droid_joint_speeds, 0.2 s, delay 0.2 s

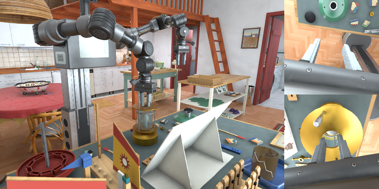R joints 96 -8 -118 80 -61 11 83, 512 46 210, 0 0 -100, -99 -10 0, 26. L joints 134 55 -132 102 -82 21 -63, 476 491 404, 0 0 -100, -22 -98 0, 52. Torso joints 901. Base. Camera 1078 -662 490, -62 75 -24, 77 64 0

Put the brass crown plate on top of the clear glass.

[-0.02, 0.00, -0.01, -0.01, 0.01, -0.01, -0.01, 0.73, 0.00, 0.00, 0.00, -0.01, 0.00, 0.00, 0.00, 0.53, -0.001, 0.000, 0.000, 0.00]
